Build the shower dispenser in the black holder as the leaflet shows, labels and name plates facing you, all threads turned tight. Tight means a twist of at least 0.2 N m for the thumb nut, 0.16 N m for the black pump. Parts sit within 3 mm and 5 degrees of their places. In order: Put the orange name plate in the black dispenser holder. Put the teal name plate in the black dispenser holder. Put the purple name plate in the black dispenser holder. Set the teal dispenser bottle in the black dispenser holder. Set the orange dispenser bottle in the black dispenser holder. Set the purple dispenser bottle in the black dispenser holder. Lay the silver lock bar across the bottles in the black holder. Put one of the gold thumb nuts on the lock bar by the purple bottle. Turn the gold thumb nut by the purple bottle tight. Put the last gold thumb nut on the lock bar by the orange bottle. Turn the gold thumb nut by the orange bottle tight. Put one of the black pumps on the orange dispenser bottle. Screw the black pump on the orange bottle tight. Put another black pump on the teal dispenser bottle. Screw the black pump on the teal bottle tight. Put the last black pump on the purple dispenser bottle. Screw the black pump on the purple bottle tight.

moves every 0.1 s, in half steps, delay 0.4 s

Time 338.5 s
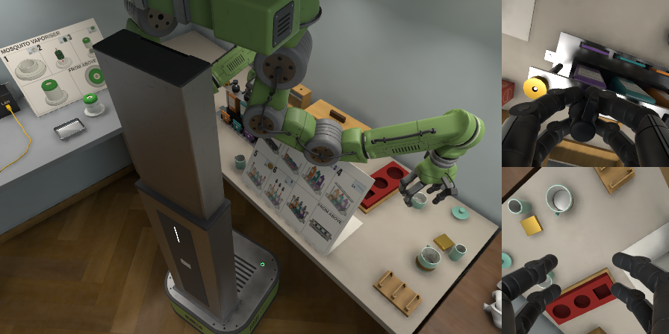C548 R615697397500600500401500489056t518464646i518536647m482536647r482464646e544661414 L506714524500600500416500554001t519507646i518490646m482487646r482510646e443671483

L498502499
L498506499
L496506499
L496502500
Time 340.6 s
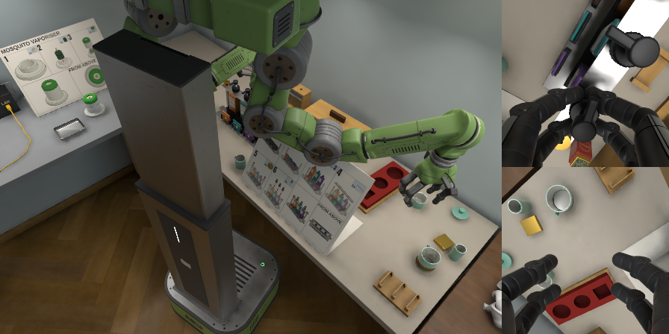C548 R615697397500600500401500489056t518464646i518536647m482536647r482464646e544661414 L506716524500600500540500592000t519506646i518490646m482488646r482510646e442666482

L496502499501610498500
L496502499501610498500
L496502499500608500500
L496502500500608500500
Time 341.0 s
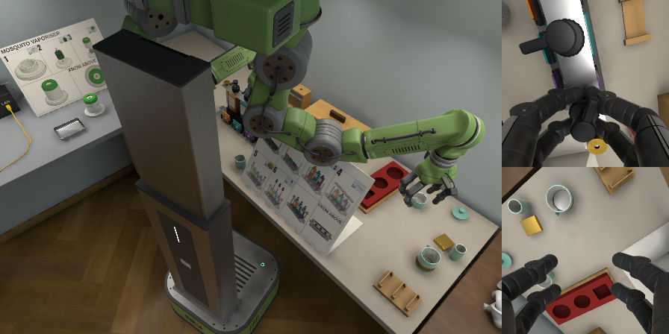C548 R615697397500600500401500489056t518464646i518536647m482536647r482464646e544661414 L506716524499600500594501535000t519506646i518491646m482488646r482510646e442663482

L496502500500608500500
L496502500500608500500e502498501
L496502500500608500500
L496502499500608500500
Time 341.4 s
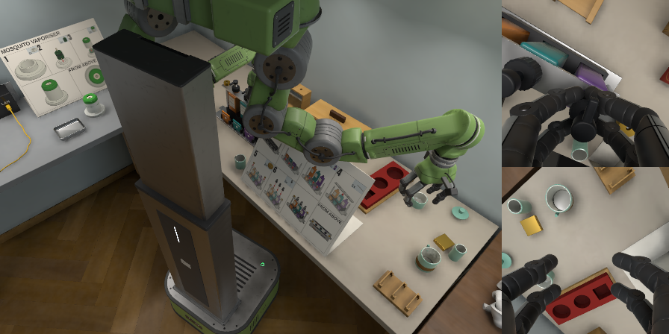C548 R615697397500600500401500489056t518464646i518536647m482536647r482464646e544661414 L506716524500600500590500456000t519506646i518491646m482488646r482510646e441660482

L496500499500576500500
L498500499499532502500
hold
L497500501500500500500
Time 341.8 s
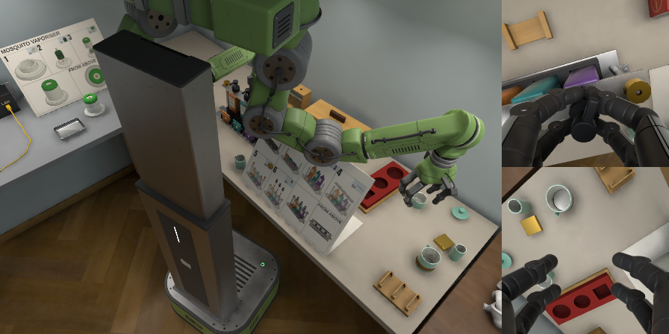C548 R615697397500600500401500489056t518464646i518536647m482536647r482464646e544661414 L506716524500600500530500405000t519506646i518491646m482488646r482510646e441658482

L496500500i500512495m500510496
Lt500497499i500505498m500505498r500494498
Lt500501500i500499500m500499500r500501500
hold
